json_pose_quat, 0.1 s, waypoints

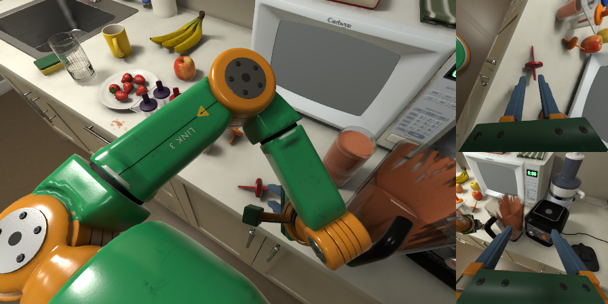R 251 -285 317, 80 27 -54, 29 -95 -4, 80. L 330 66 67, 42 42 -81, 67 45 59, 24. Camera 111 37 522, 47 31 -82, 55 -84 0
{"right": {"position": [0.251, -0.285, 0.317], "rotation": [0.089, -0.868, -0.121, -0.473], "gripper": 0.080}, "left": {"position": [0.330, 0.066, 0.067], "rotation": [0.096, 0.432, 0.846, 0.297], "gripper": 0.024}}

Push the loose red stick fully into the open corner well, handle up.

{"right": {"position": [0.251, -0.284, 0.317], "rotation": [0.089, -0.868, -0.121, -0.474]}, "left": {"position": [0.355, 0.082, 0.036]}}
